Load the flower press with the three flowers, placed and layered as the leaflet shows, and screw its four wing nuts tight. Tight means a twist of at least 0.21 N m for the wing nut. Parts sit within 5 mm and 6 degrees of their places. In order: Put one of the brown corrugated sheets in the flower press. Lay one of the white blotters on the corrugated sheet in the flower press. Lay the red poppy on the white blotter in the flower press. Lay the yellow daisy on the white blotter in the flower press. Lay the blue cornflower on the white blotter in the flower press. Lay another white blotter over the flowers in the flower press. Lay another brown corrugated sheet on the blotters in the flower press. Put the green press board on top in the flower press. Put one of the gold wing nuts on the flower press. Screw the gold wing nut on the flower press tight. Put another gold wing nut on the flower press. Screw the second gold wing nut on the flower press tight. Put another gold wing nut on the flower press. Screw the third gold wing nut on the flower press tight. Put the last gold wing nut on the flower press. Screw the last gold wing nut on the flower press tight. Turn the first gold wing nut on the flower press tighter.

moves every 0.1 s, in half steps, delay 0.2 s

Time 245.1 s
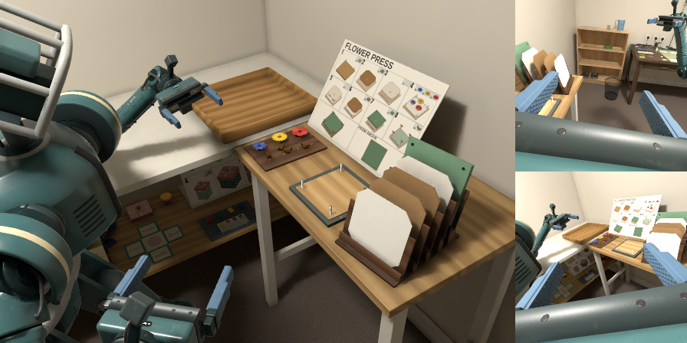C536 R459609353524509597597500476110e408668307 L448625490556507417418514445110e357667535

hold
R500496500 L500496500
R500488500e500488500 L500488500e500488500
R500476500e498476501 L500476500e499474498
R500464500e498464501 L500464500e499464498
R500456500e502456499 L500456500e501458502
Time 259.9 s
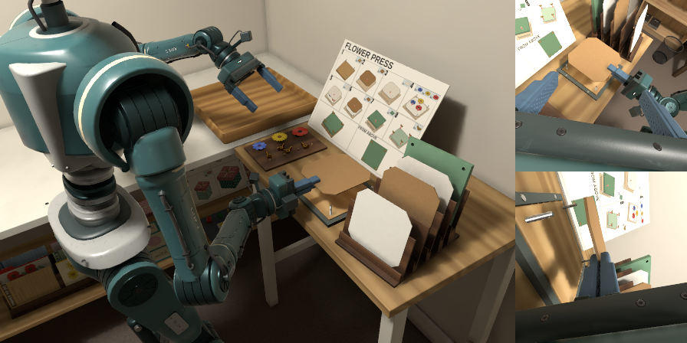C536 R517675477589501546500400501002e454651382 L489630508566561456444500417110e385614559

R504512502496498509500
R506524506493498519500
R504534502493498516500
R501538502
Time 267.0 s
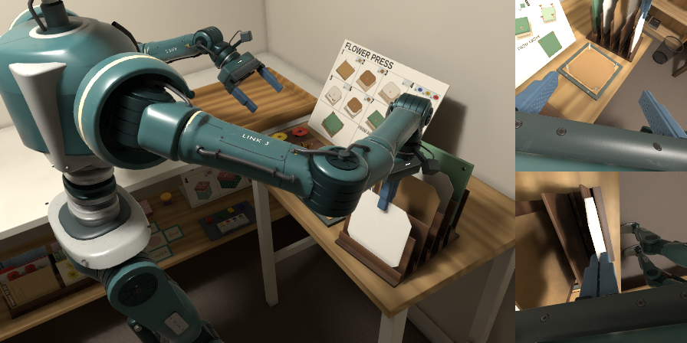C536 R546658429480597485422475443000e512596378 L489630508566561456444500417110e385614559

R498454501506500494500
R491434494511500484500
R483420487518500475500
R477416481523500469500
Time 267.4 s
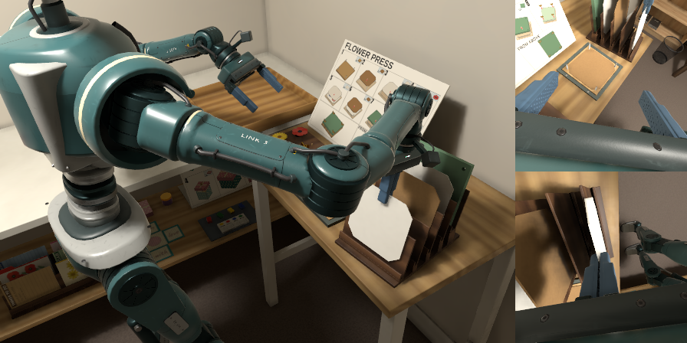C536 R546652429483598488421479442000e512594376 L489630508566561456444500417110e385614559

R473424479525500468500
R475442482521500473500
R481462488515500482500
R490480495508500490500
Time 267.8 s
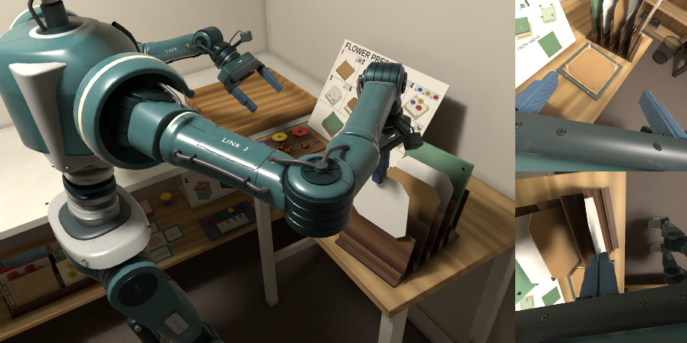C536 R541635425506600504420508441000e504586358 L489630508566561456444500417110e385614559

hold
hold
hold
R498486508510502508500
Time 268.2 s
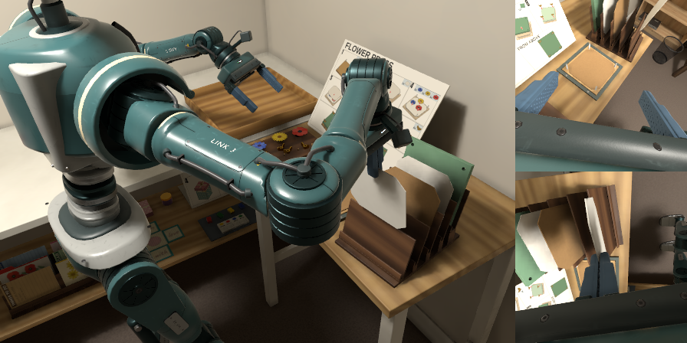C536 R539631424513599509420516442000e499582351 L489630508566561456444500417110e385614559

R494472518520504518500
R491466527530506526500
R486468534538508535500
R483480537541510540500
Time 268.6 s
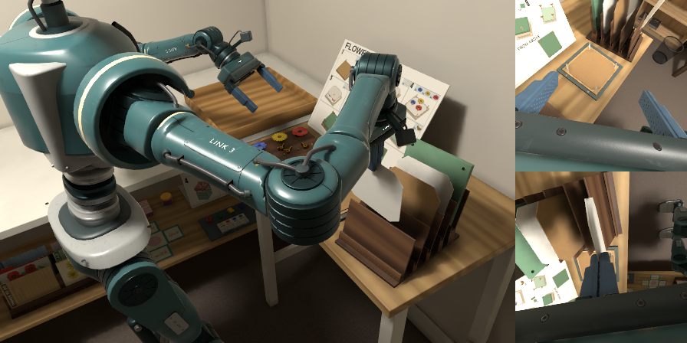C536 R538627426504598519418515445000e499581351 L489630508566561456444500417110e385614559

R480494536543514539500
R479506534541516540500
R478514533540518541500
R478520530540520541500
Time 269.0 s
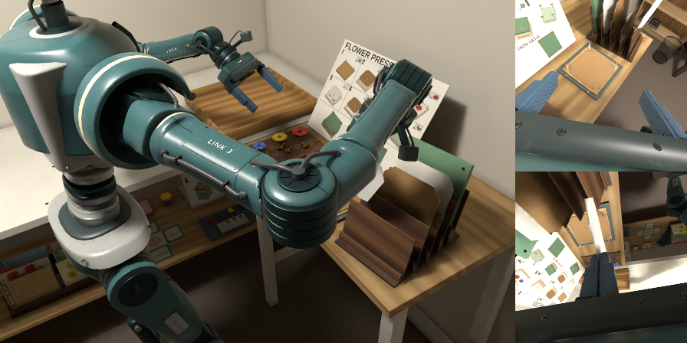C536 R534624434481585549410505456000e498581349 L489630508566561456444500417110e385614559

R476524526538522542500
R475524525536524543500
R475526525536526543500
R477528524535526542500
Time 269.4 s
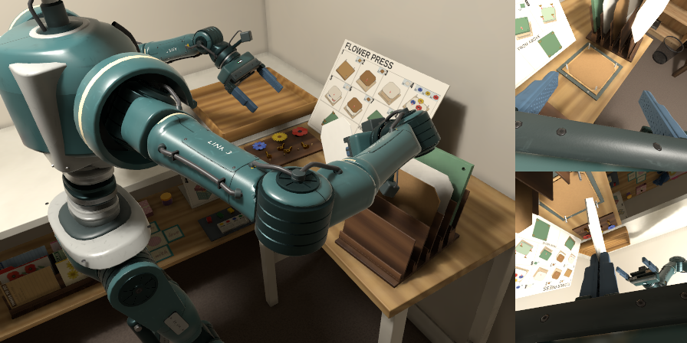C536 R529629441468558575406486470000e496582347 L489630508566561456444500417110e385614559

R477530524532528541500
R478532521531530542500
R478536521531532542500
R480540522531534542500
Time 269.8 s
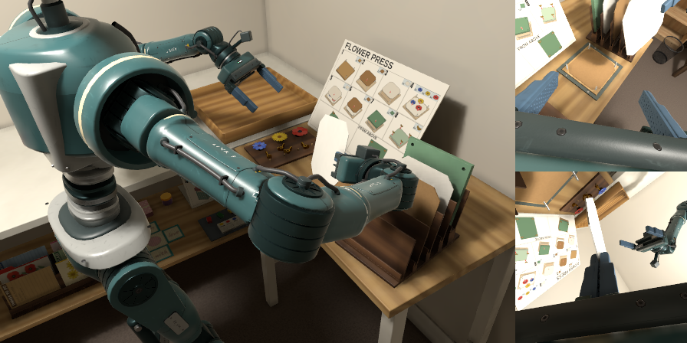C536 R524635446472527592409463484000e495584347 L489630508566561456444500417110e385614559

R481542523530536540500e504542514
R483542522527536540500
R486544523527536540500
R487548525525538541500
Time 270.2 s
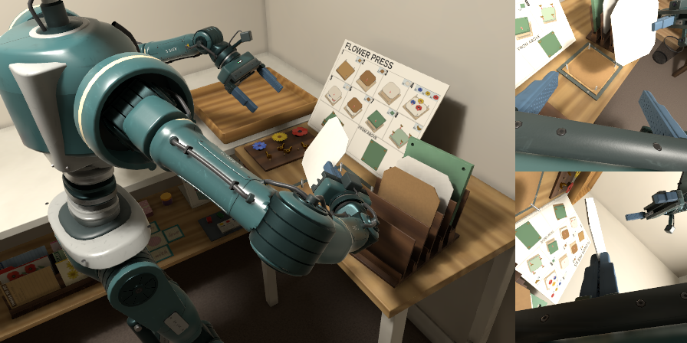C536 R520644451494500600421439495000e495592348 L489630508566561456444500417110e385614559

R492548526524540539500
R493548530522542540500
R495550534521542538500
R496550535520542540500
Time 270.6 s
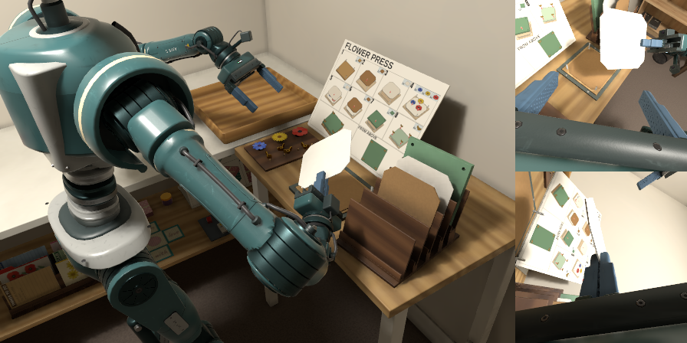C536 R517655456525484595443418501000e493607353 L489630508566561456444500417110e385614559

R498552539517544539500e460586546
R501550544516546537500
R503550547513546537500
R506548548510546536500
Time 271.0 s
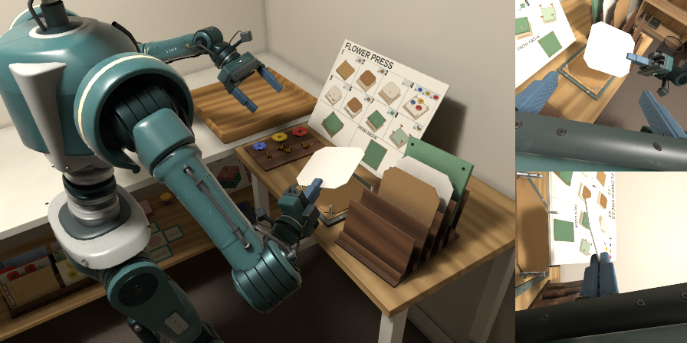C536 R516666464559483579469405503000e485626361 L489630508566561456444500417110e385614559

R505544546508542532500
R504536540505534527500
R503524528502524518500
R503512512501512509500
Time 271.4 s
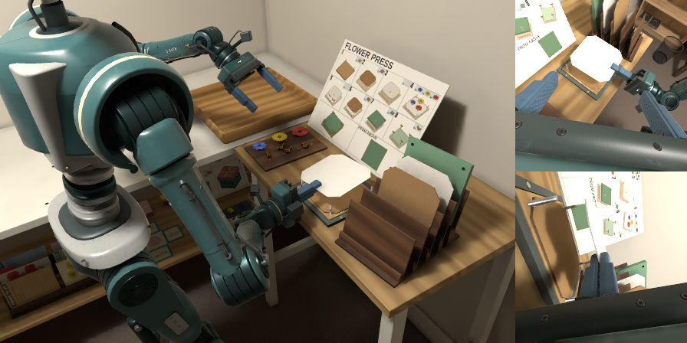C536 R517676475584496554495400501000e472643376 L489630508566561456444500417110e385614559

hold
R500500500
hold
hold
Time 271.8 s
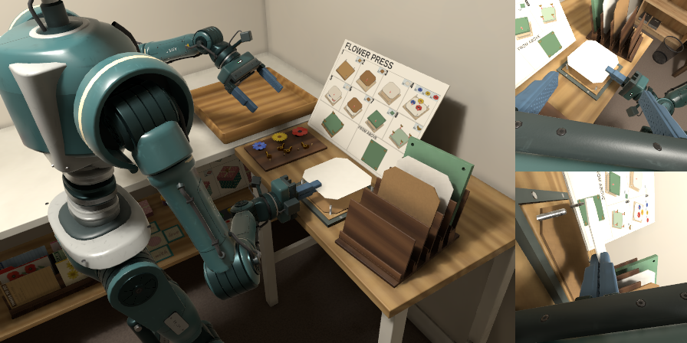C536 R518678477588501547501400501000e468647383 L489630508566561456444500417110e385614559

hold
hold
R503498501
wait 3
R498502501495502510500
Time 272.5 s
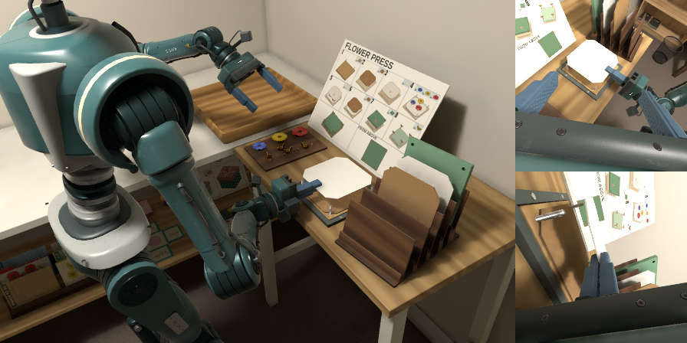C536 R518678478588501547501400501000e468647383 L489630508566561456444500417110e385614559

R498506501490502518500e503496493
R498514501492500514500
R498526501497500507500
R498534501
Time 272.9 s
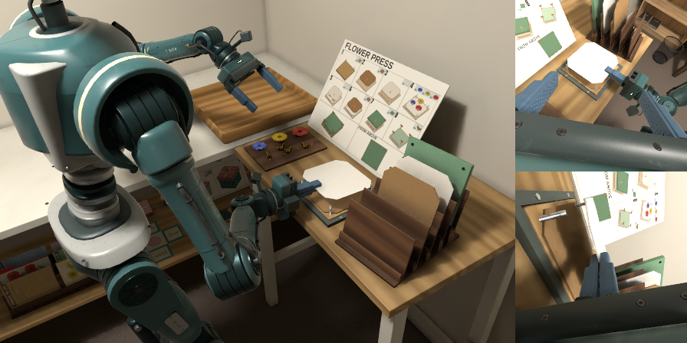C536 R518679478588510546509401505000e468647382 L489630508566561456444500417110e385614559

R500530500
R500520500
R500508500
hold
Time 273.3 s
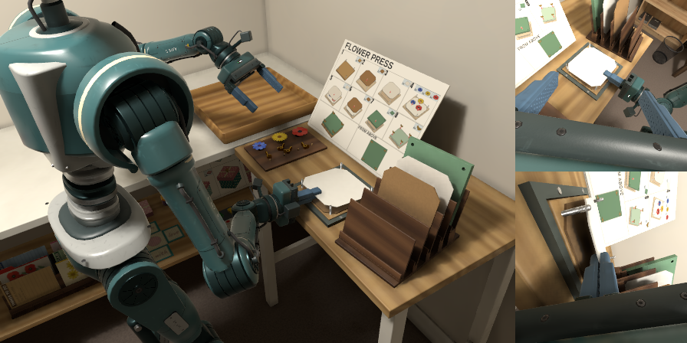C536 R518686478588512546511401506000e468647384 L489630508566561456444500417110e385614559

R500500500
hold
hold
R500500500500500500512
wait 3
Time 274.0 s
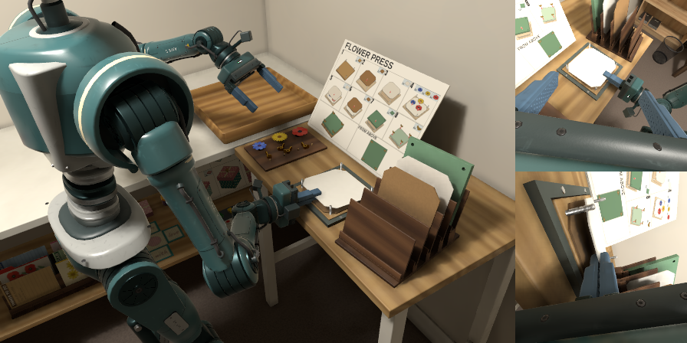C536 R518686478588512546511401506002e467648384 L489630508566561456444500417110e385614559

R490500495
R474500485
R464488480501500497500
R461468479505500490500
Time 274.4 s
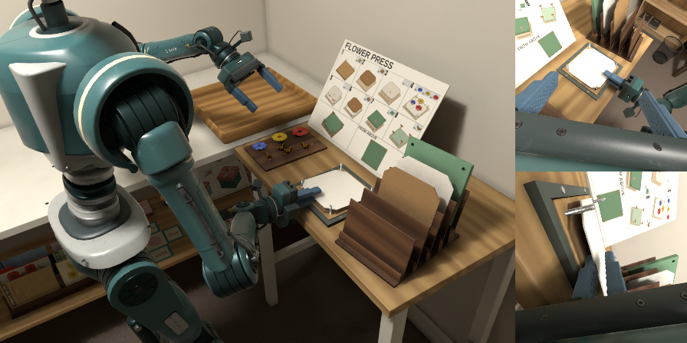C536 R517686477588512546511401506012e467648384 L489630508566561456444500417110e385614559

R477446474506488482500e517480455
R500428462503468479500e557444418
R520424452498452478500
R529430452492444476500
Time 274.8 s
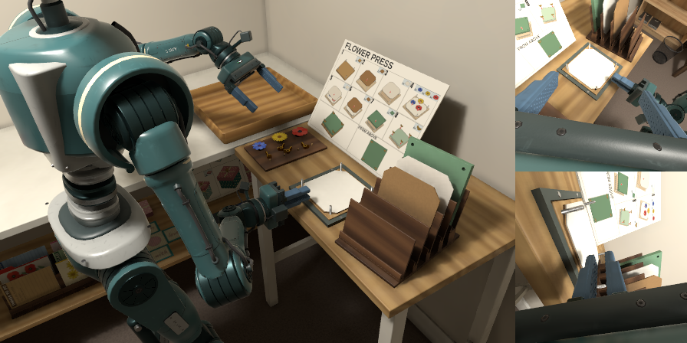C536 R510679472587505550504400504012e466646377 L489630508566561456444500417110e385614559

R532436457489444474513
R534442460488446470500
R533448463487446468500
R533454466483448466500
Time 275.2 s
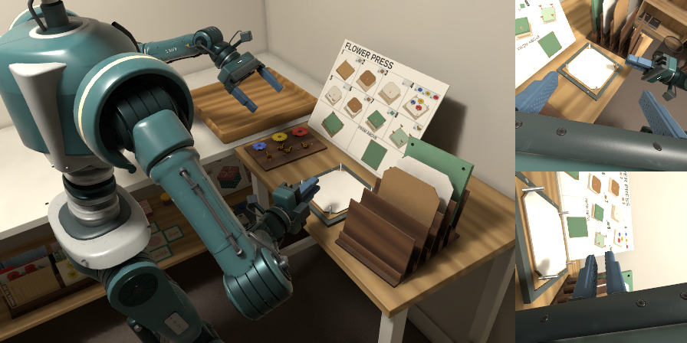C536 R515664462561495579485401506013e483624357 L489630508566561456444500417110e385614559

R533458470484452463500
R533462473483454461500
R533466477480456460500
R532470480479458459500
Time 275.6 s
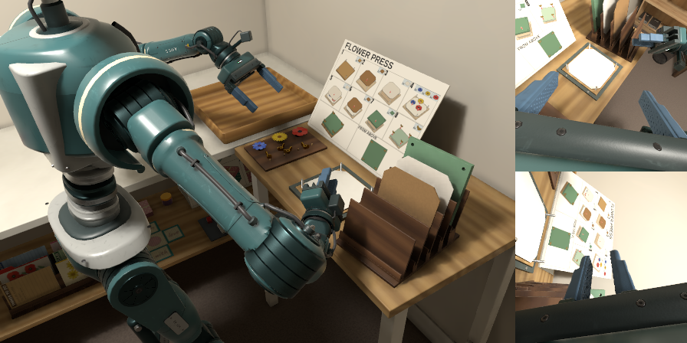C536 R523653455525494597458410506025e493604351 L489630508566561456444500417110e385614559

R533474482477460455500
R534480483475462456500
R537484487474462457500 L499510510501498502460
R537488491471464457500 L500528526500492504460
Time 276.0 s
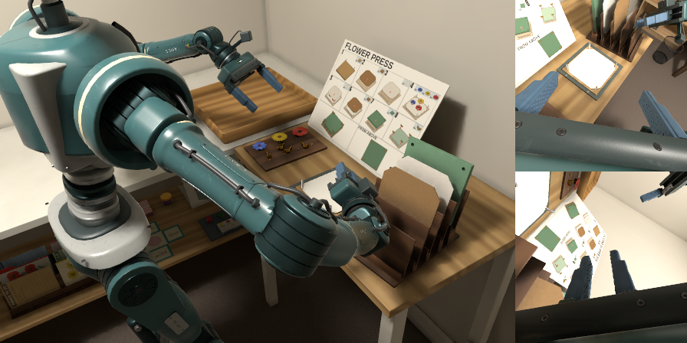C536 R530647450494507600431428501025e496595351 L489630508566561456444500417110e385614559

R538490493470464455500 L499544543501486506460
R541492494468466456500 L498554553503482508466
R543494497467468457500 L498560558504480510500
R546496498467468457500 L497564560504480510500
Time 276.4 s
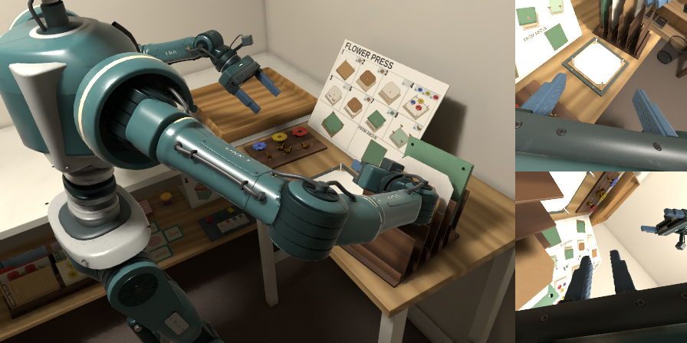C536 R538643447473533591412453491025e501592355 L489635513566563460449499414086e383615559

R547496499465468458500 L497562560504482510500
R548498501461470460500 L496562559504482510500
R550500502460470461500 L497562560504480510500
R553500502458472462500 L496562561504480510500
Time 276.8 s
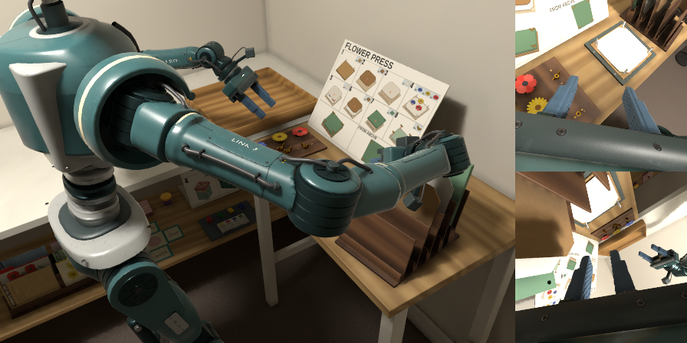C536 R548642447468563571405478477025e507590364 L488649526566569471461498408061e379617559

R553502505456472464500 L497560560504480510500
R554502507455472465500e531470580 L496562559504480510500
R556504507452472468500 L496564559504480510500
R556506507452474471500 L496562559504480510500
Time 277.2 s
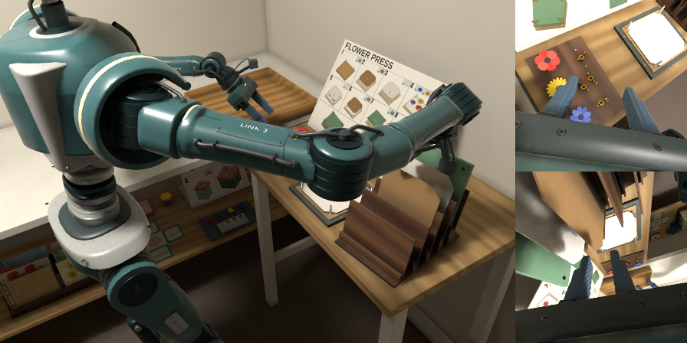C536 R559642447477588541408494461025e514587378 L487662539565574482475499403061e377619558

R547510508458478477500 L496554554504482507500
R536512506469482484500 L497546544503486505500
R521512503480490491500 L496530528502490503500
R508506502492496495500 L498512513501496502500
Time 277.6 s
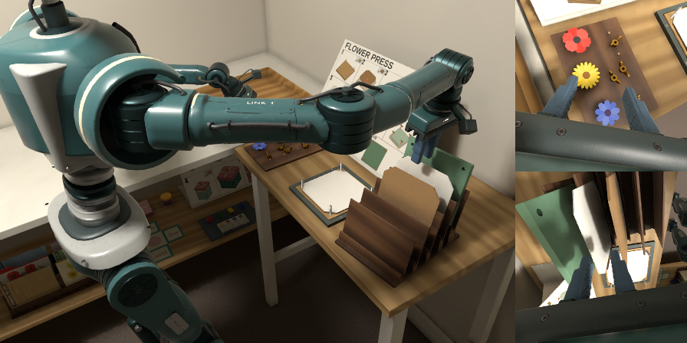C536 R571643449492600505417496445025e518582398 L486675551561579494490500401061e378622556

hold
hold
hold
R500502500
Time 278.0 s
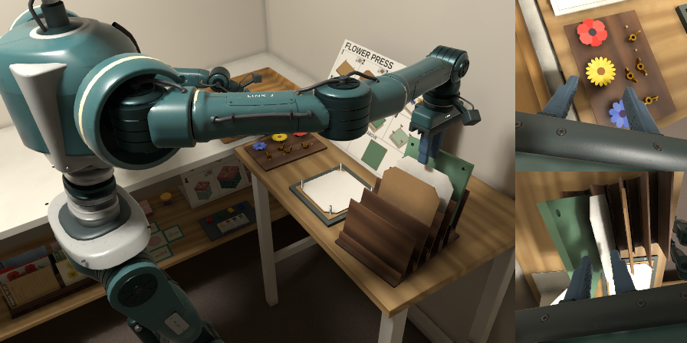C536 R574644449496600497419495441025e518581404 L486679555560580497494500400061e379622555

hold
R499504498
hold
hold
hold
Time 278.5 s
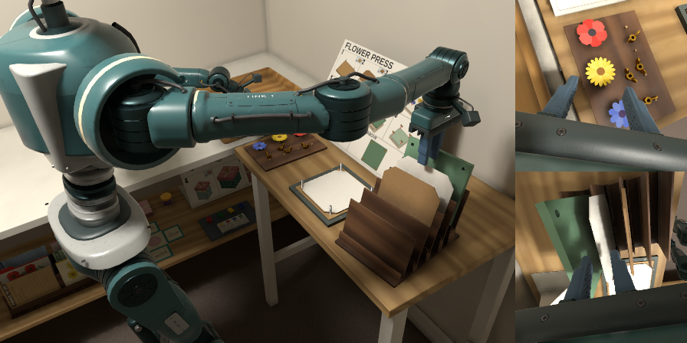C536 R574644449496600497419495441025e518582404 L486679555560580497494501400061e379622555

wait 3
B501499500
hold
B502499500
B502499500
B503499500
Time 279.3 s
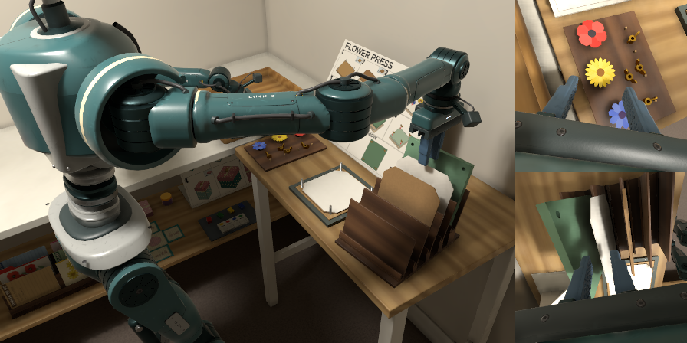C536 R574644449496600497419495441025e519582403 L486679555560580497494501400061e379622555

B503499500
B503499500
B503498500
B503498500
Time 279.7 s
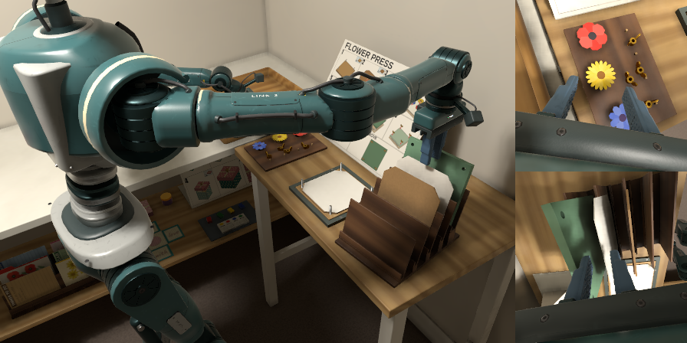C536 R576644449496600497419495441025e520582404 L488679556560580497494501400061e380622555

B504498500
B504498500
B504498500
B504498500
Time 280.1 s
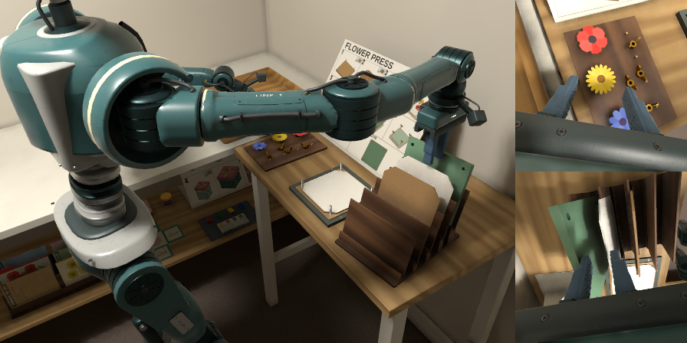C536 R577644450496600497419495441025e521582404 L489679556560580497494501400061e382622556

B505498500
B505498500
B505498500
B504497500
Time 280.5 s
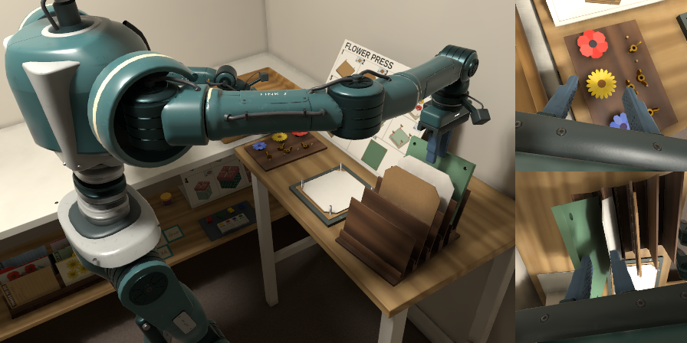C536 R579644450496600497419495441025e523582405 L491679556560580497494501400061e384622556

B504497499
B505497499
B505498500
B505498501
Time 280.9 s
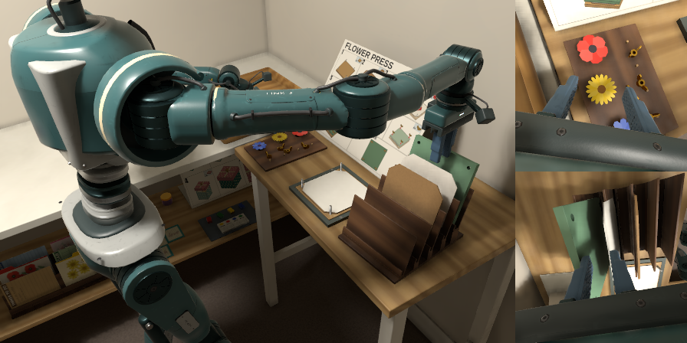C536 R581644450496600497419495441025e526582405 L494679556560580497493501400061e386622556

B505498500
B505498500
B505498500
B504497500
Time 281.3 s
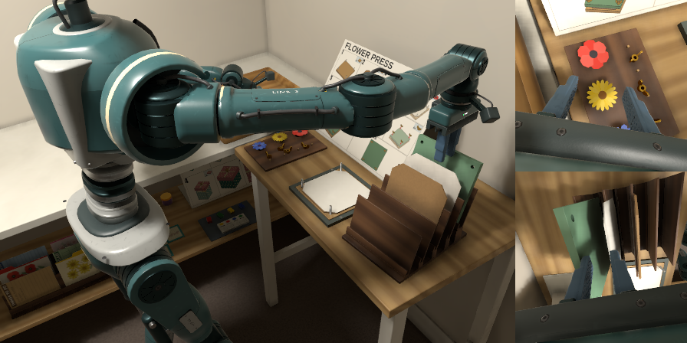C536 R584644451496600497419495442025e528582405 L496679557560580497493501400061e389622557

B504497500
B504498500
B504498500
B504498500
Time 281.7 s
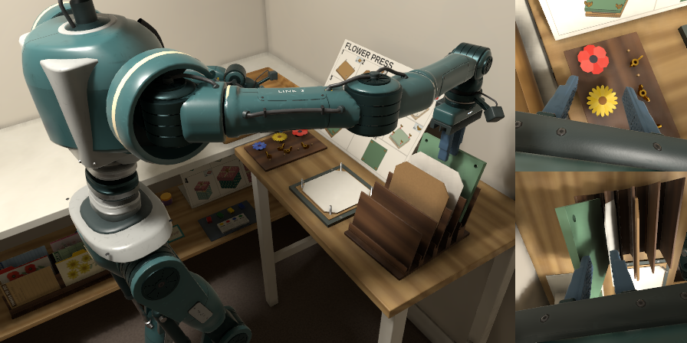C536 R586644451496600497419495441025e530582406 L498679557560580497493501400061e391622557

B504498500
B503499500
B503499500
B503499500
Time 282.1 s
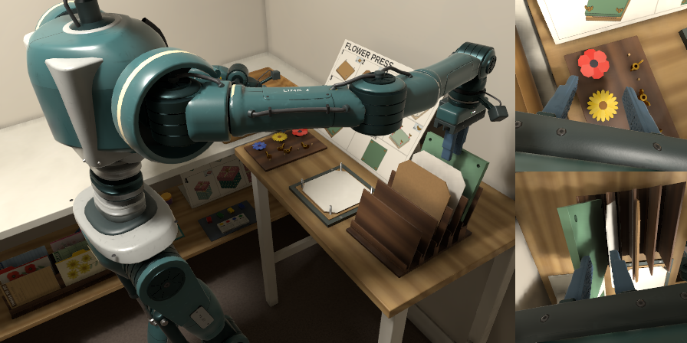C536 R588644452496600497419495441025e532582406 L500679558560580497493501400061e393622558

B503499500
B502499500
B502499500
hold
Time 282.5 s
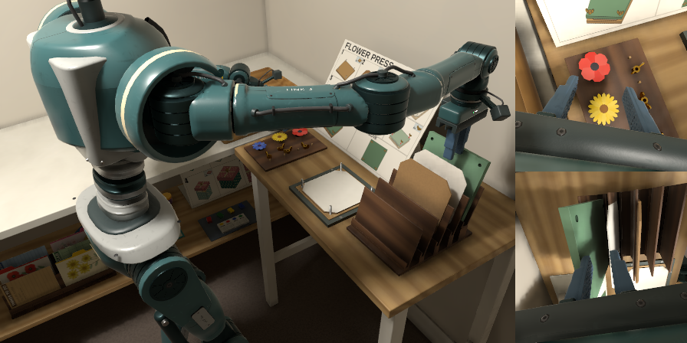C536 R589644452496600497419495441025e533582407 L501679558560580497493501400061e394622558

hold
B501499500
hold
hold
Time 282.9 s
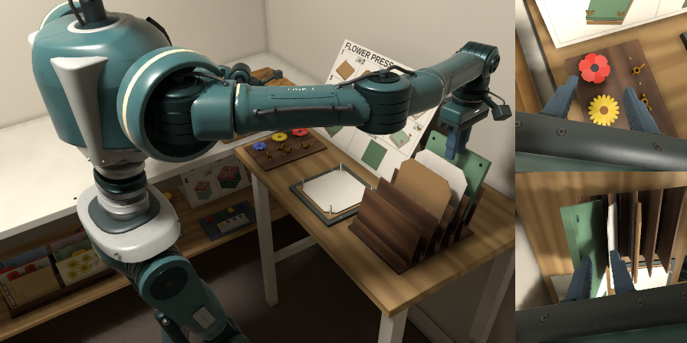C536 R589644452496600497419495441025e534582407 L502679558560580497493501400061e395622558

B501500500
B503499500
B504498500
B506497500
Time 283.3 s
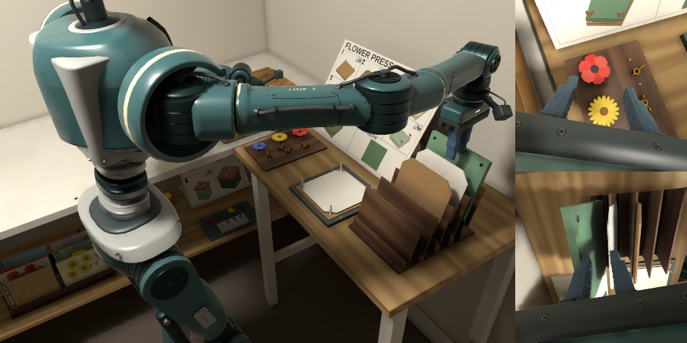C536 R590644452496600497419495441025e534582407 L502679559560580497493501400061e395622558

B507496500
B508496500
B508496500
B509496499
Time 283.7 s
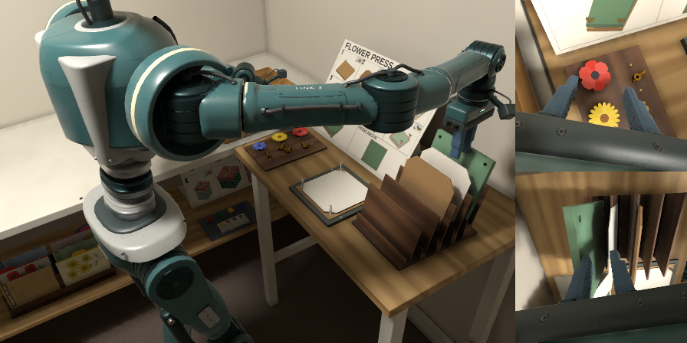C536 R593644453496600497419495441025e537582407 L505679559560580497493501400061e398622559

B509495500
B509495500
B508496500
B507497500
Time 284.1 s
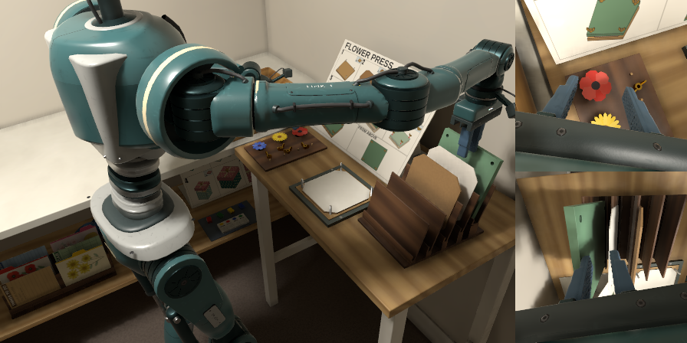C536 R597644454496600497419495441025e541582408 L510679560560580497493501400061e402622560

B506497500
B505497500
B504498500
hold
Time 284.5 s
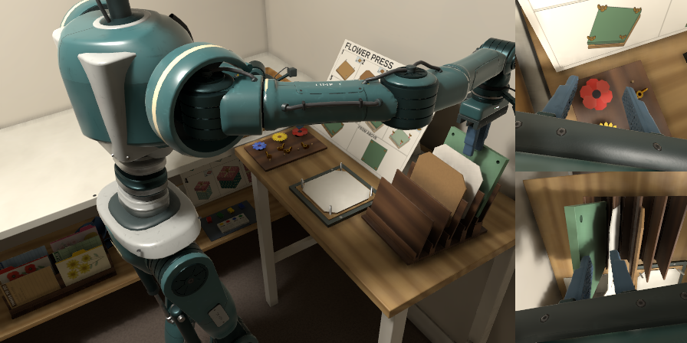C536 R600644454496600497419495441025e545582409 L513679561560580497493501400061e406622561

hold
hold
hold
hold
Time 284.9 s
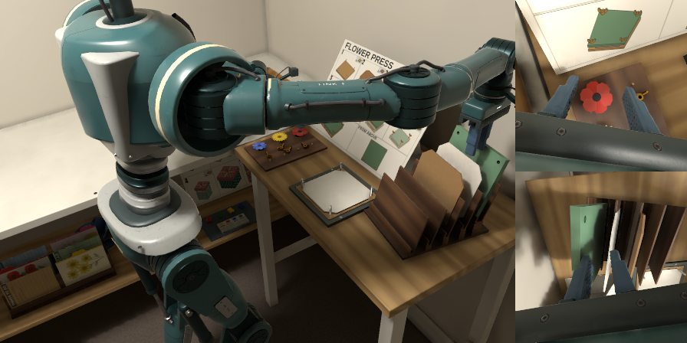C536 R601644454496600497419495441025e546582409 L514679561560580497493501400061e407622561

R500500500 L500522500
L498542501
L498544501
L499532503
L500518500
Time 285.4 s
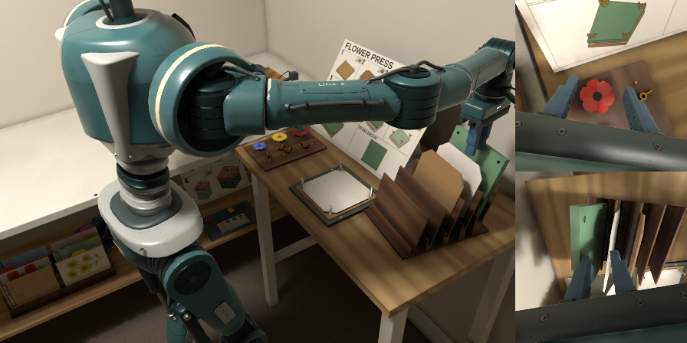C536 R601644454496600497419495441025e546581409 L514684561560580496493501400061e407624560

hold
hold
L500500500500500500497
hold
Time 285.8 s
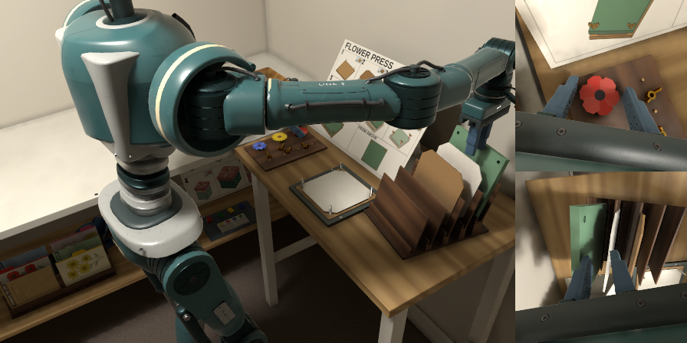C536 R601644454496600497419495441025e546581409 L513688561560580496493501400061e408625558

L500500500500500500497
hold
L500500500500500500497
hold
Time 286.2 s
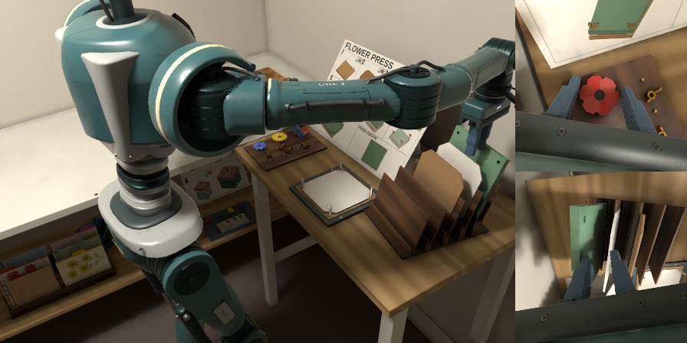C536 R601644454496600497419495442025e546581409 L513688561560580496493501400055e408625558

L500500500500500500497
hold
L501500502500500500497
hold
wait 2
